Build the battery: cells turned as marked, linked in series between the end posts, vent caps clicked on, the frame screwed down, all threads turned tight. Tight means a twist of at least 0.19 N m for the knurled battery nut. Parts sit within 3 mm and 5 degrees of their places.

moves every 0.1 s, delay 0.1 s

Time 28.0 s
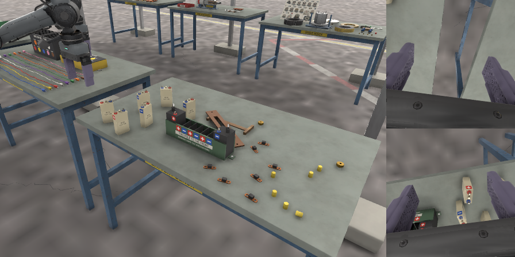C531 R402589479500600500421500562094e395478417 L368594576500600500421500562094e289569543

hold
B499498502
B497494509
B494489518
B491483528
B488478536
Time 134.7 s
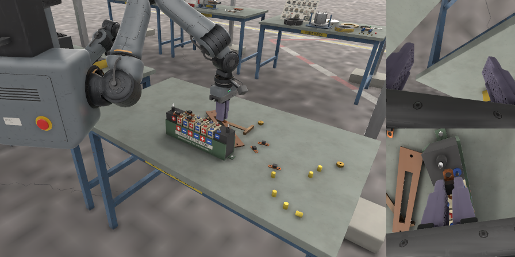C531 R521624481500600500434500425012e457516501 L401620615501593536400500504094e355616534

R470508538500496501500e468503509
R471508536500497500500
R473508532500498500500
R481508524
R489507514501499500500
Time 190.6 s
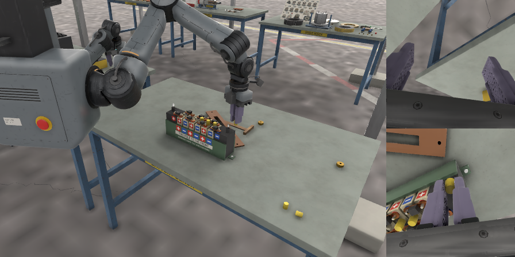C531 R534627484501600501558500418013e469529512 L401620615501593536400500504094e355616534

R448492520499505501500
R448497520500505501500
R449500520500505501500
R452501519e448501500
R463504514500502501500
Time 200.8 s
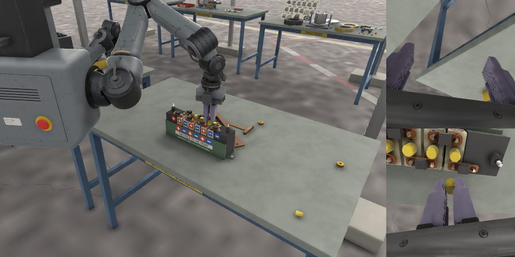C531 R510626481500600499594500467013e445530517 L401620615501593536400500504094e355616534

R467500541501496501500e451504500
R470501537501497501500
R479504526
R489508515
R496506507
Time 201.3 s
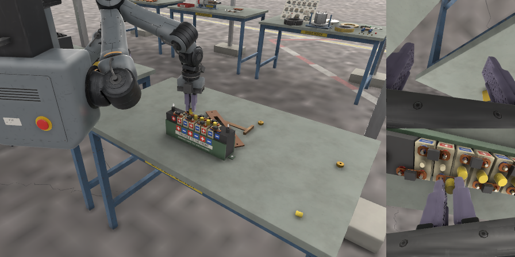C531 R496626499500600500596500472013e427534517 L401620615501593536400500504094e355616534

hold
hold
hold
R500500500
R500501500
R501504503
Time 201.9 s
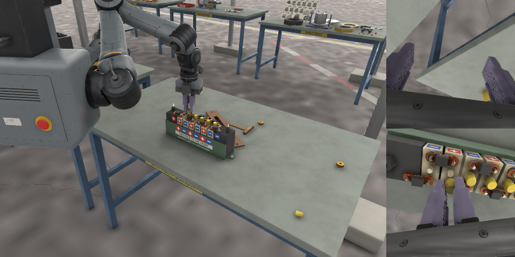C531 R495628501500600500596500472013e426535518 L401620615501593536400500504094e355616534

R502508505
R502509504
R501508502
R500508500
R500508500
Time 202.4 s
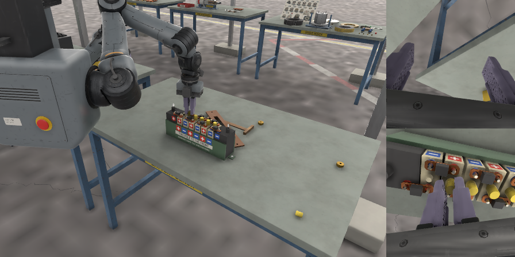C531 R495633502500600500596500472013e428537520 L401620615501593536400500504094e355616534

R500508500
R500509500
hold
hold
R499504499
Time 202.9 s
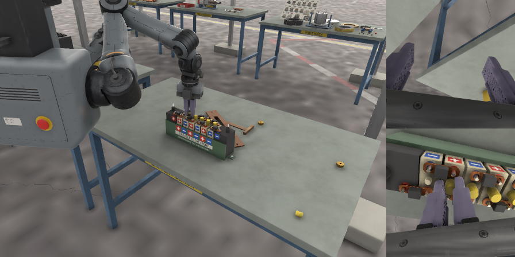C531 R495633503499600500596501472013e428538521 L402620615501593536400500504094e355616534

R499501499
R500500499
hold
hold
R499500500499500500510
R499500500499500500507
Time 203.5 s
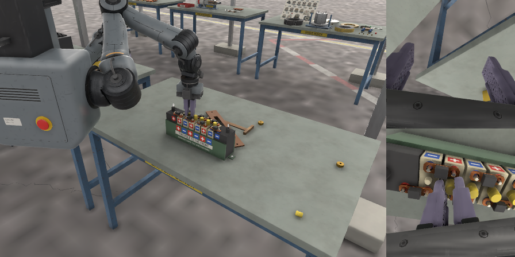C531 R495633503500600500596500472013e428538521 L401620615501593536400500504094e355616534

hold
hold
R501497500500499500504
R501487500
R501476499501501500500
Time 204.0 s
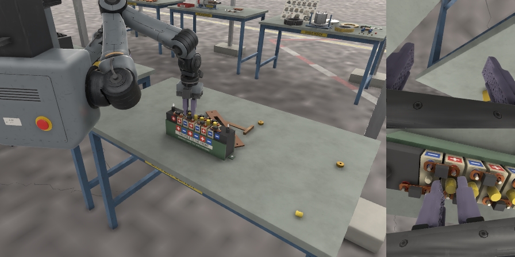C531 R495631502500600500596500473020e427537520 L401620615501593536400500504094e355616534

R505469494502505500500e497479484
R511471487503509499500e505478484
R519494476504514498500e523487495
R526517468506519497500e542495504
R529519464507522496500e551497503
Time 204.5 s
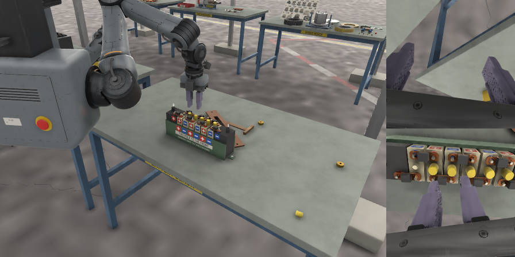C531 R503625493503600507588500453027e436529516 L401620615501593536400500504094e355616534

R531510462506523496500e556514512
R533504459506523495500e561528517
R535501457506524493500e556506495
R536502456505524492500e549486476
R536506455505524492500e548488473
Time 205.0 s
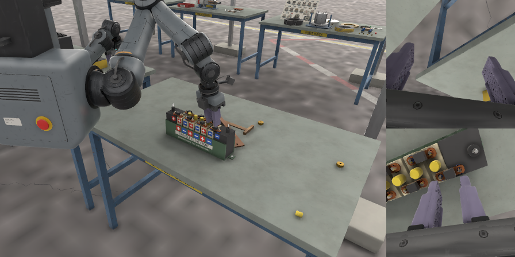C531 R519627473517598514563500422027e461534517 L401620615501593536400500504094e355616534

R535510456504524492500e548498476
R534513457503525492500
R534515457503525491500
R534516456502524491500
R534516456501524491500
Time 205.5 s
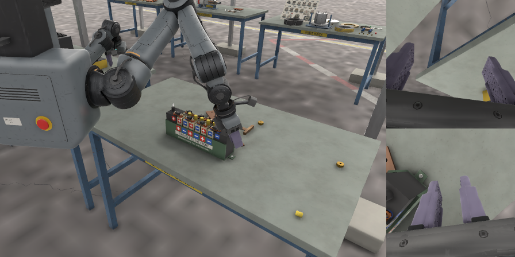C531 R540635446538592506516500401027e492534501 L401620615501593536400500504094e355616534

R535516456500525491500
R534516456499525491500
R534516456499524490500
R533516456498523490500e522519487
R533516456497523492500
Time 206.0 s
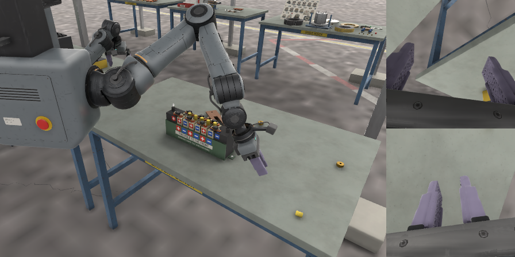C531 R559644420551584484471500404027e507545493 L401620615501593536400500504094e355616534

R532515458497518494500
R530515461498512495500
R522515473499507497500
R513516486
R506512496
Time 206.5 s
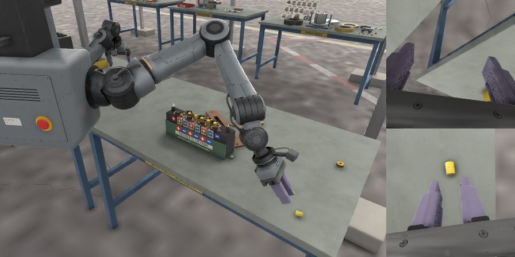C531 R571652402552580471451500413027e517555483 L402620615501593536400500504094e355616534

hold
R501500502
hold
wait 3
R501500501
hold
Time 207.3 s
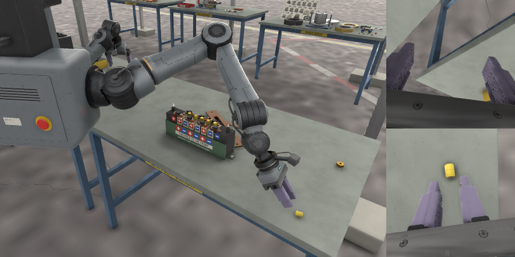C531 R572653402552580471452500412027e518555483 L401620615501593536400500504094e355616534

hold
hold
R506505496500501500500
R512510493
R512512493500501500500
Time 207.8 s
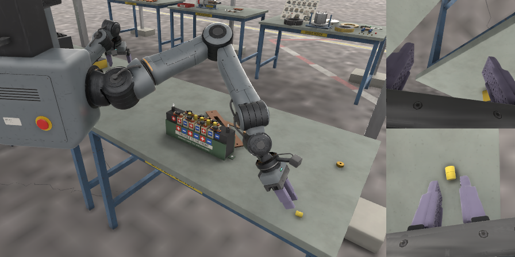C531 R575655401552580471451500413027e519557481 L401620615501593536400500504094e355616534

R510512494
R507512495
R505510497
R503505498
hold
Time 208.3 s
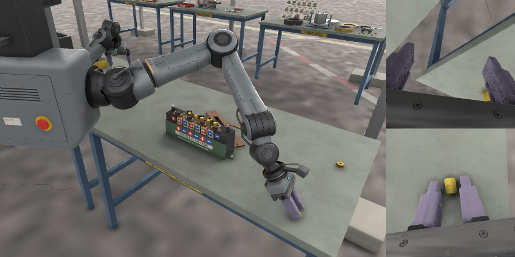C531 R578661399552580470450500413027e522560477 L401620615501593536400500504094e355616534

hold
R500500501500501500473
R500501500
hold
hold
hold
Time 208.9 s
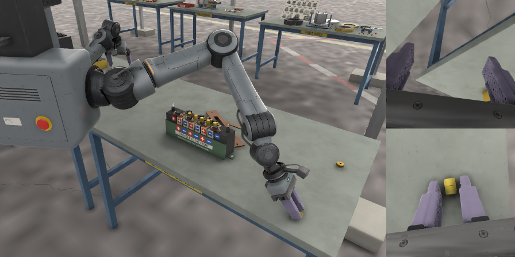C531 R579661399552580470450500414019e522560477 L401620615501593536400500504094e355616534

hold
hold
hold
R500497500502494503500
R500494500504488507500
R501494499504484510500
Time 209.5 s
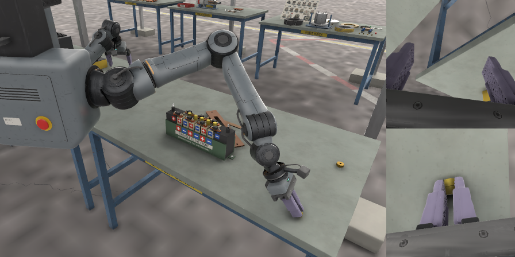C531 R578660399551582474455500411013e522560475 L401620615501593536400500504094e355616534

R501495499505482512500
R500496500505479514500
R500497500504477516500
R500498500502475518500
R500498500500473519500e506513470
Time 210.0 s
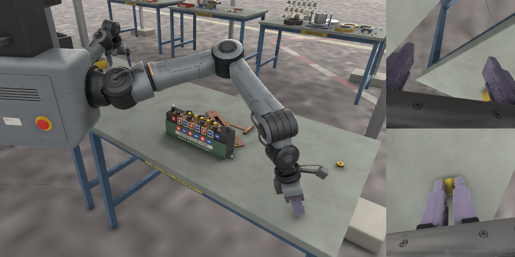C531 R579658399532595497492499400013e527567461 L401620615501593536400500504094e355616534

R500499500498472520500e504507468
R500499500496471521500e502504469
R500500500494470521500e501504473
R500501500491470520500e500503481
R501501500488470518500e500501495
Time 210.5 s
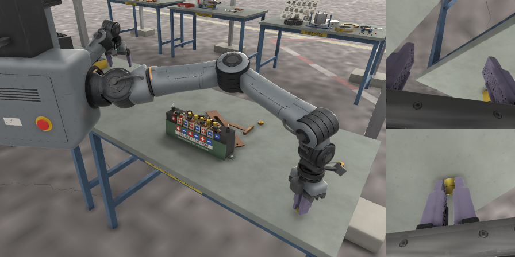C531 R579657398494600496546500411013e528570447 L401620615501593536400500504094e355616534

R501500500486470517500
R501499501485471515500e501502528
R501501501484473512500e498500541
R500502501483473510500e495502553
R499503501482473509500e492509559
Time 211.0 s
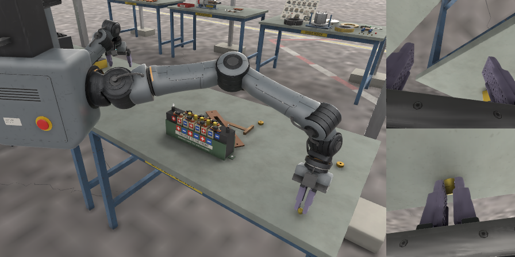C531 R579658399478590461586499449013e527571463 L402620615501593536400500504094e355616534

R499503501482474507500
R499503501482475505500e483526556
R499504500484477503500
R499503500486480502500
R499501499487483500500
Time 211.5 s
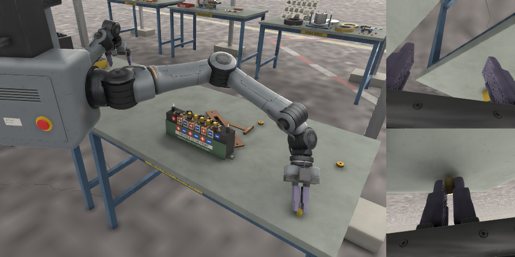C531 R579659399495570429600500493013e519585490 L401620615501593536400500504094e355616534

R500501500489486500500
R500501500494491500500
R500502500498496499513
hold
hold
